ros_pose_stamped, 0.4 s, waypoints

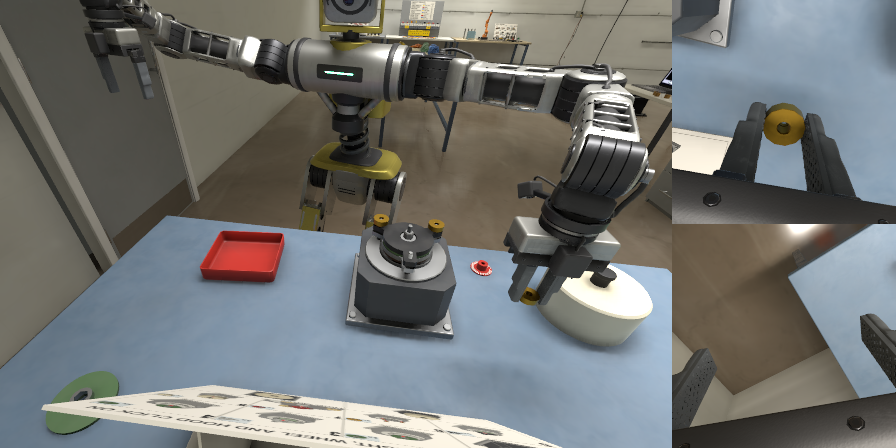R 350 -420 332, 0 0 -100, 7 100 0, 110. L 458 456 152, 0 -1 -100, -26 97 0, 28. Base. Camera 870 303 498, -76 -30 -57, -38 92 2
right_pose: {position: {x: 0.3500, y: -0.4200, z: 0.3320}, orientation: {x: 0.036, y: 0.999, z: 0.001, w: 0.002}}
right_gripper: {position: 0.1100}
left_pose: {position: {x: 0.4584, y: 0.4564, z: 0.1517}, orientation: {x: 0.130, y: -0.991, z: 0.003, w: 0.002}}
left_gripper: {position: 0.0283}
base: {forward: 0.0000, left: 0.0000, turn_left: 0.000}

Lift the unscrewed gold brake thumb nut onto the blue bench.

right_pose: {position: {x: 0.3501, y: -0.4201, z: 0.3317}, orientation: {x: 0.036, y: 0.999, z: 0.001, w: 0.002}}
left_pose: {position: {x: 0.4600, y: 0.5168, z: 0.0847}, orientation: {x: -0.246, y: -0.969, z: 0.001, w: -0.002}}
left_gripper: {position: 0.0199}
base: {forward: -0.0002, left: 0.0000, turn_left: 0.000}
